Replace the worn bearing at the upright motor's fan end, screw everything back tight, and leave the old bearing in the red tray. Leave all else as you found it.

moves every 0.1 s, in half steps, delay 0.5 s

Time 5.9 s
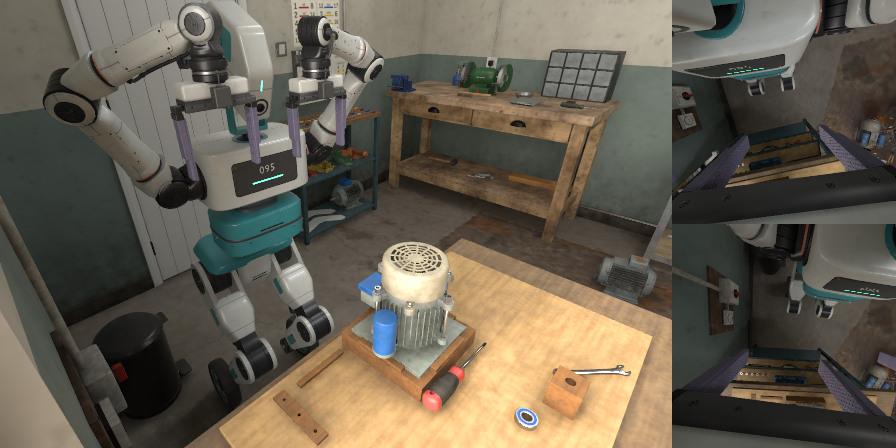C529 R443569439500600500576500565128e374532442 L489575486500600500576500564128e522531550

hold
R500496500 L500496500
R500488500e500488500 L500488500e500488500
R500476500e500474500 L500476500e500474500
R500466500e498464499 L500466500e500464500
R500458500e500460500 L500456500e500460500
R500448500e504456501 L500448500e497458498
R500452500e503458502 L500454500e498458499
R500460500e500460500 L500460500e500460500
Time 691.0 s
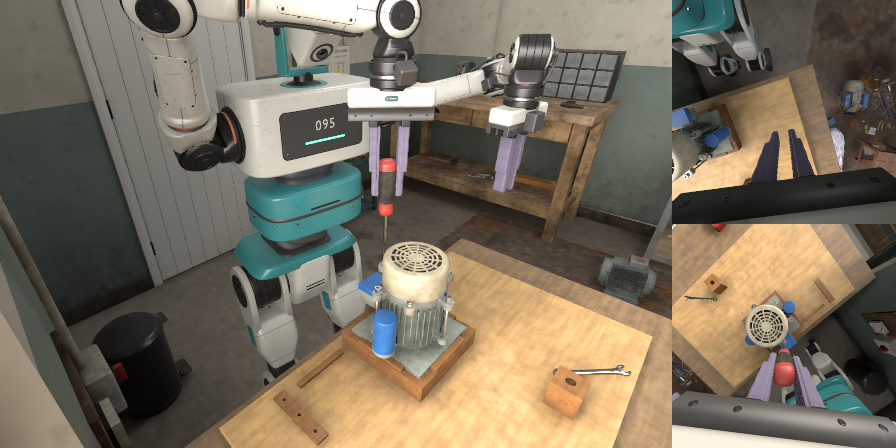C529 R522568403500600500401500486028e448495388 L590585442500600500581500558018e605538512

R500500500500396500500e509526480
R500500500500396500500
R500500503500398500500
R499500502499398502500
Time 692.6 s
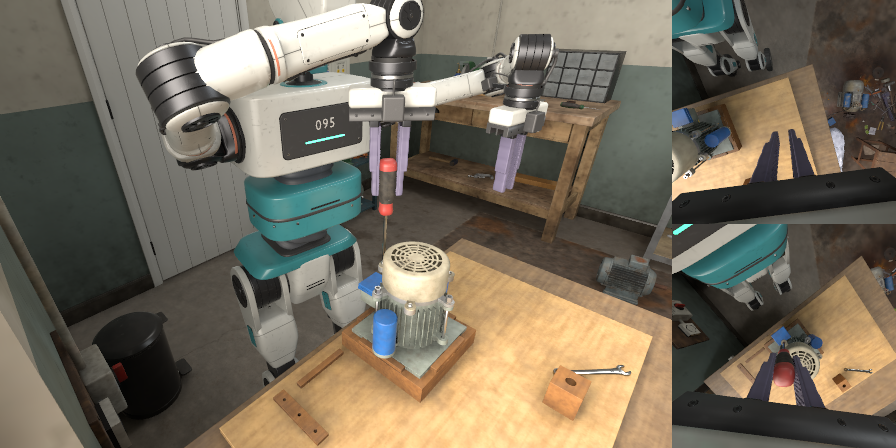C529 R522568404500600500598500517028e456518372 L590585442500600500581500558018e605538512

R500508500
R500504500500508500500
R500504500500544500500
R500504500500584500500e491478509
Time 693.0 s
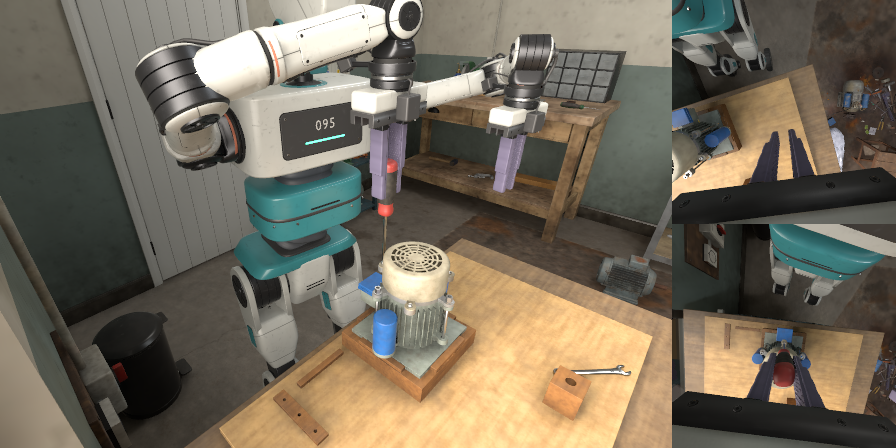C529 R522569404500600500562500578028e456519371 L590585442500600500581500558018e605538512

R502504501500602500500
R502504501500604500500
R501504498500606500500e490472515
R501504498500606500500
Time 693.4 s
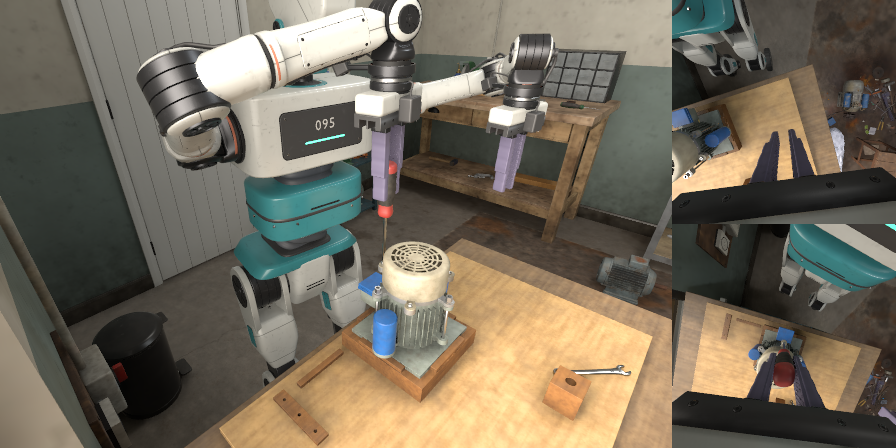C529 R522569404500600500565500576028e456519371 L590585442500600500581500558018e605538512

R501504498500606500500
R501504498500606500500e490470517
R501504498500606500500
R500504500500606500500
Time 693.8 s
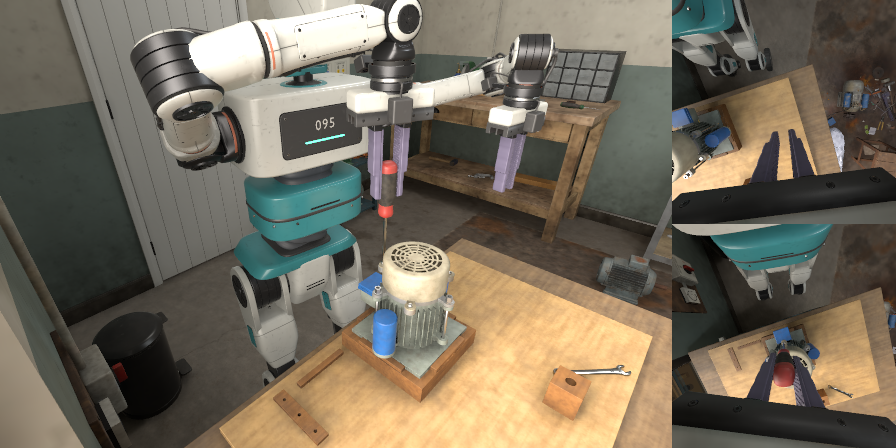C529 R522569404500600500599500512028e454513374 L590585442500600500581500558018e605538512

R500504500500604500500
R500504500500604500500
R501504498500606500500
R501504498499606502500
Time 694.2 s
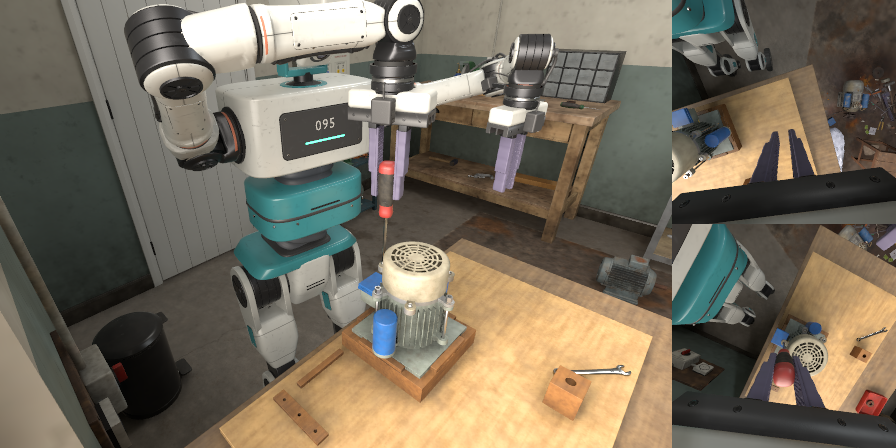C529 R522569404500600500578500437028e452506378 L590585442500600500581500558018e605538512

R500504500500606500500
R498504499498606499500e491468533
R498504499500606500500
R500504500500606500500
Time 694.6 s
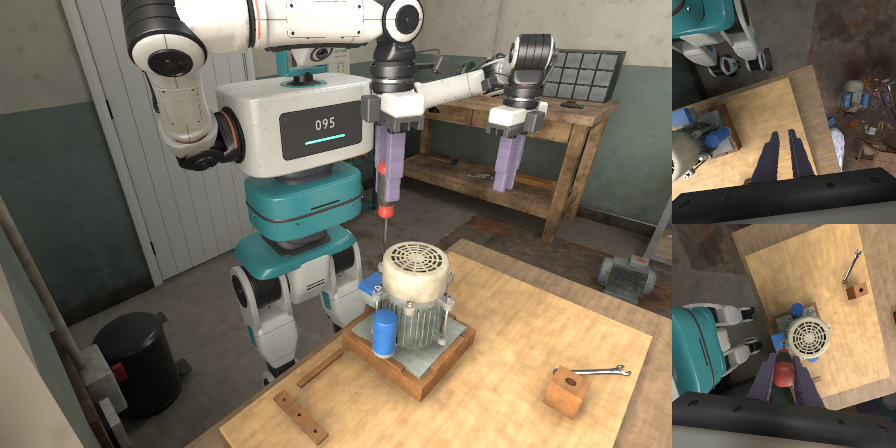C529 R522569403500600500510500401028e450501382 L590585442500600500581500558018e605538512

R500504500499604502500e500468542
R500504500499604502500
R498504499500606500500e498478533
R498504499500606500500e498488520
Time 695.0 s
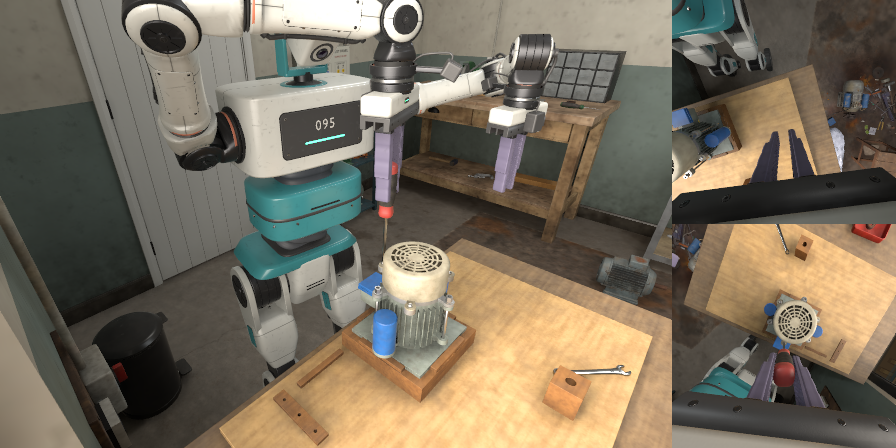C529 R522569403500600500436500423028e448495388 L590585442500600500581500558018e605538512

R498504499500606500500e500496507
R500504500500598500500e501494508
R500504500499560502500
R500504500499522502500
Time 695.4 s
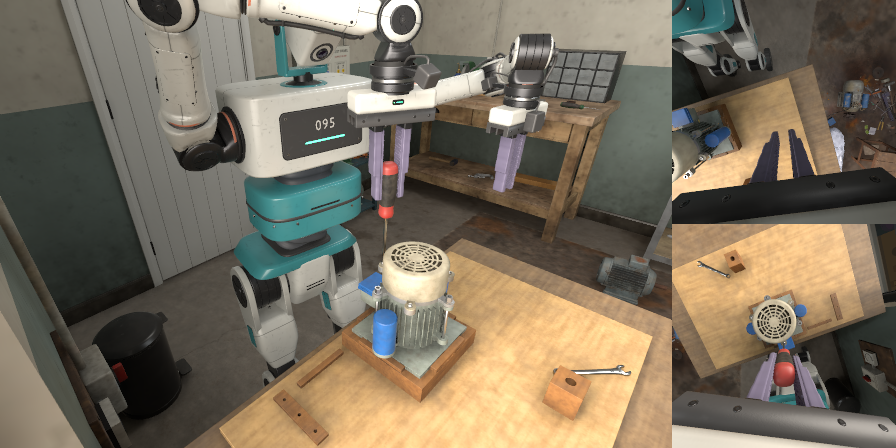C529 R522569403500600500400500492028e448489396 L590585442500600500581500558018e605538512

hold
hold
R498498499
R500492500500494500500
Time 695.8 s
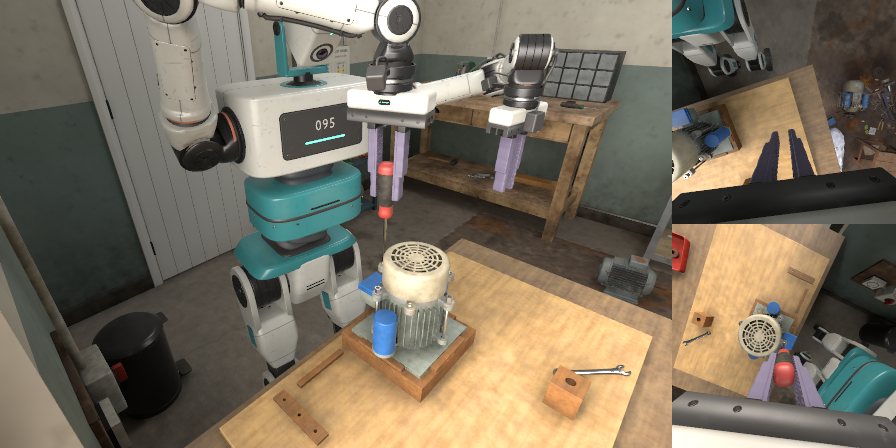C529 R522570403500600500420500560028e448487399 L590585442500600500581500558018e605538512

R500490500500456500500
R500496500500416500500
R500500500500400500500
R503500500500398500500
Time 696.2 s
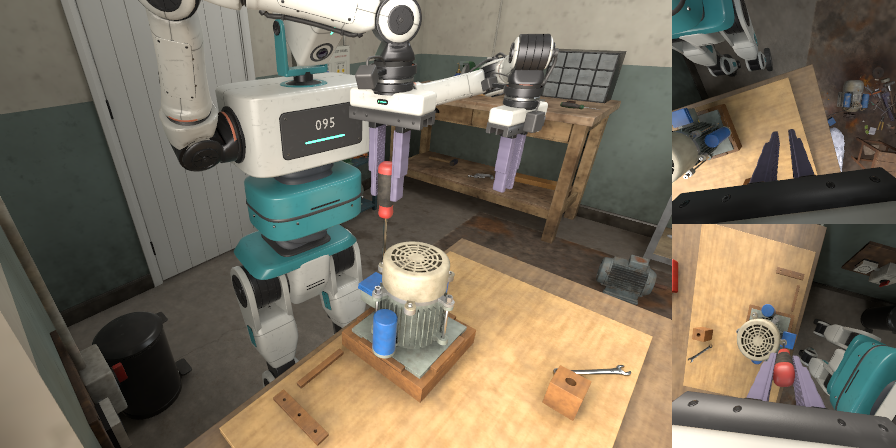C529 R522570403500600500423500563028e448487399 L590585442500600500581500558018e605538512

R502500501500398500500
R500500500500398500500
R500500500500398500500
R502500501502396501500e507528473
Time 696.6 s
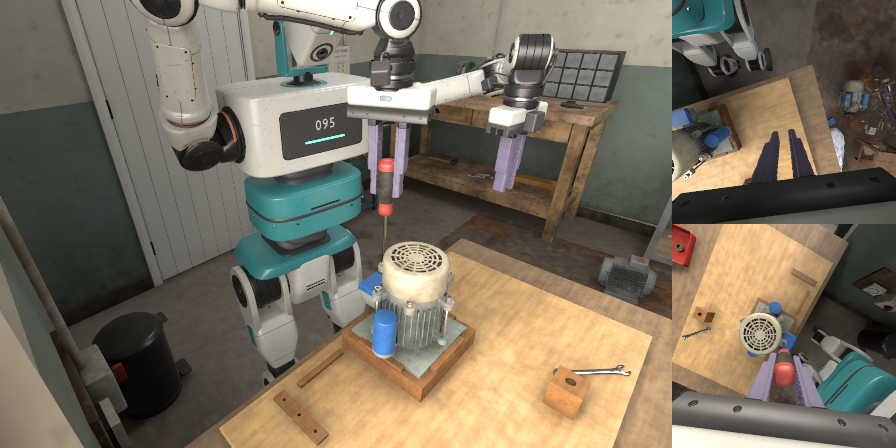C529 R522568403500600500403500525028e448491392 L590585442500600500581500558018e605538512

R502500501502396501500
R502500501500398500500
R500500500500398500500
R500500500500396500500e508528481
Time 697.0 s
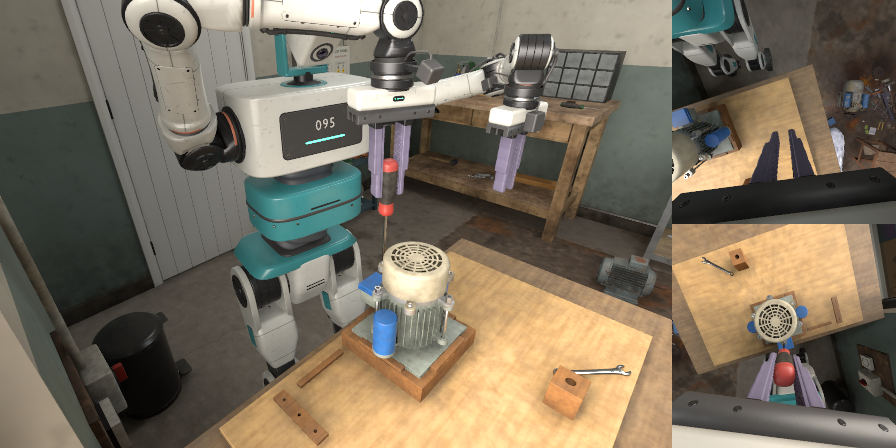C529 R522568403500600499414500449028e449498384 L590585442500600500581500558018e605538512

R502500501502396501500
R500500503502398501500
R499500502500398500500
R497500500500396500500e508522486
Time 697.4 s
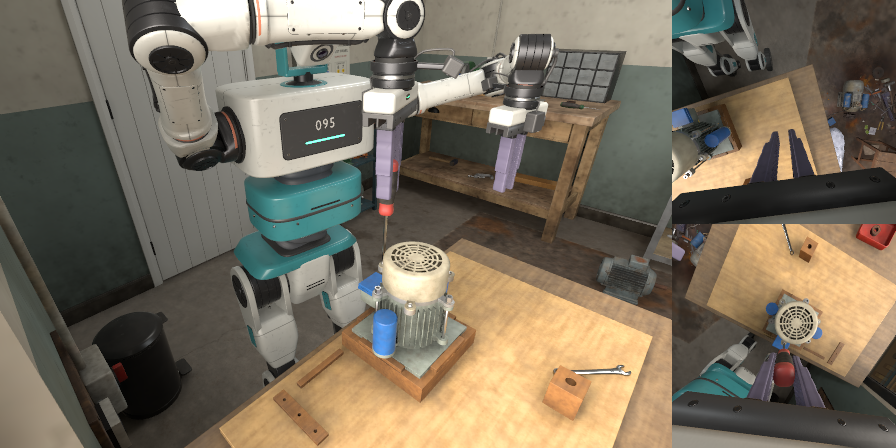C529 R522568403500600500476499403028e451505379 L590585442500600500581500558018e605538512

R499500502500396500500
R499500502500398500500
R500500500502398501500
R500500500502396501500e509518494
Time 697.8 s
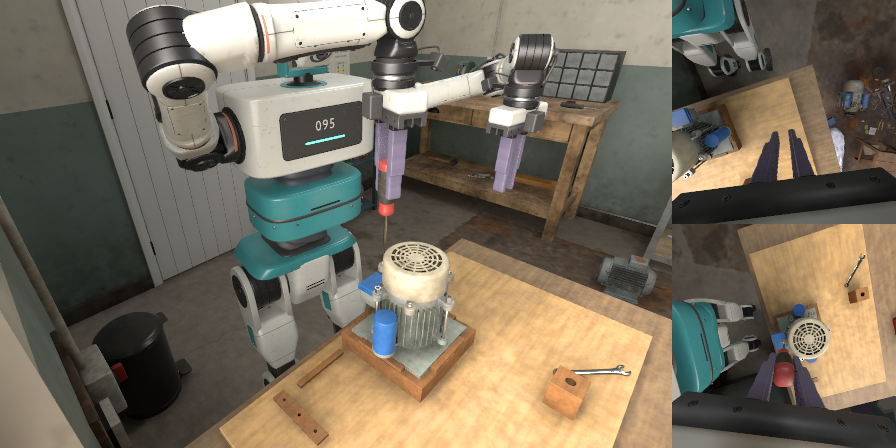C529 R522568404500600500552500415028e454512375 L590585442500600500581500558018e605538512

R499500502500396500500e500500500
R497498500498396499500
R498500499500396500500e500500500
R500502497499404502500e499498502
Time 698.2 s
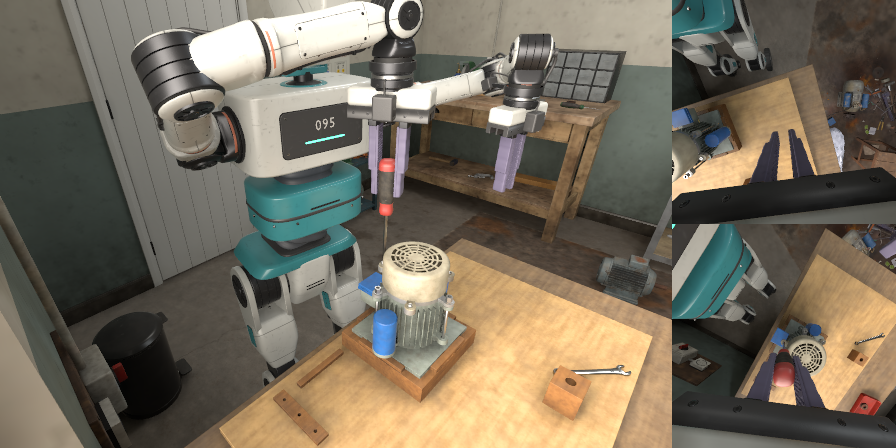C529 R522568404500600500597500477028e456518372 L590585442500600500581500558018e605538512

R500506500500442500500
R499512502500480500500
hold
R500504500500508500500
